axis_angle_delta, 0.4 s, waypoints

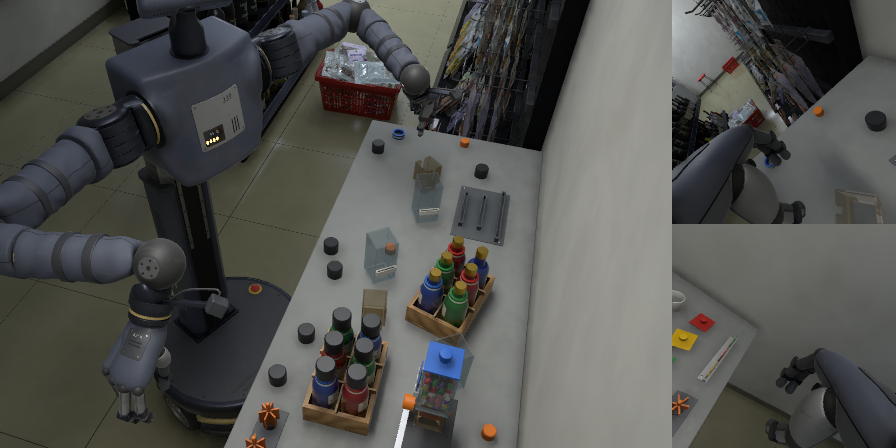R 510 -475 1091, 0 0 -100, 35 -94 0, 38, tips 15 20 125, 23 74 125, 6 74 125, -10 40 66, -22 39 60. L 303 547 975, 1 0 -100, 31 -95 0, 52, tips 15 -13 124, 23 -80 125, 6 -80 126, -10 -40 66, -21 -39 59. Base. Camera 1015 -645 1927, -47 54 -70, 75 67 2

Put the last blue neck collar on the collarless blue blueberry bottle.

right position: 0.0 0.0 0.0; gripper: 3.8; thumb: 0.0 0.0 0.0; index: 0.0 0.0 0.0; middle: 0.0 0.0 0.0; ring: 0.0 0.0 0.0; little: 0.0 0.0 0.0
left position: -7.5 5.6 -3.0; rotation: 0.00 0.02 1.00 24.3; gripper: 5.2; thumb: 0.0 0.0 0.0; index: 0.0 0.0 0.1; middle: 0.0 0.1 0.0; ring: 0.0 0.0 0.0; little: 0.1 0.0 -0.1
base: 0.0 0.0 0.0
